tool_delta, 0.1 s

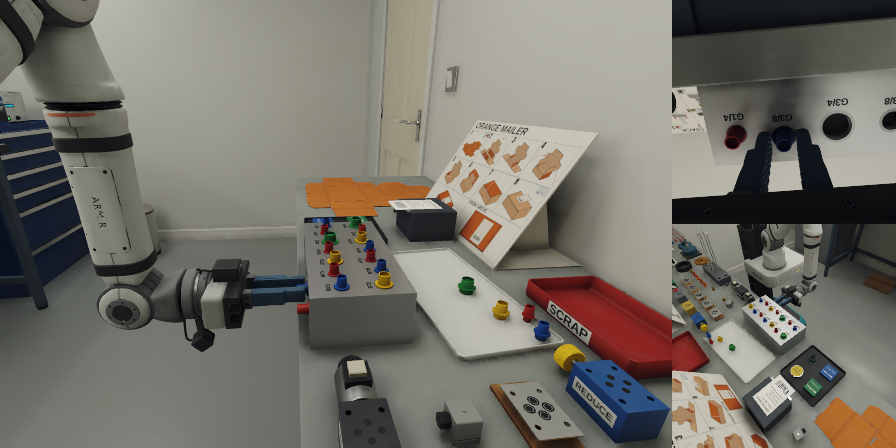R -55 259 433, 99 0 12, -12 1 99, 21. Base. Camera 1114, 0 34 94, 100 -1 0

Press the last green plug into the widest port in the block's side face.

R487497482497503501512 B500500500
